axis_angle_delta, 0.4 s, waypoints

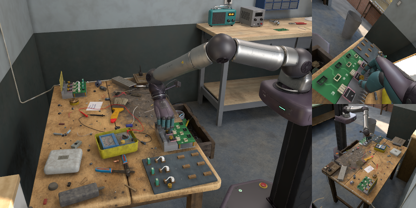R 555 -118 58, 0 0 -100, -11 99 0, 9, tips 14 30 124, 18 63 125, 7 45 70, -10 42 62, -21 41 56. Base. Camera 860 867 714, -22 -86 -46, -97 25 -1

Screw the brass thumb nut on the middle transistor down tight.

position: 0.0 0.0 0.0; gripper: 0.0; thumb: -0.8 1.1 0.0; index: 0.8 -1.1 -0.1; middle: 0.0 0.0 0.0; ring: 0.0 0.0 -0.1; little: 0.0 0.0 0.0
base: 0.0 0.0 0.0
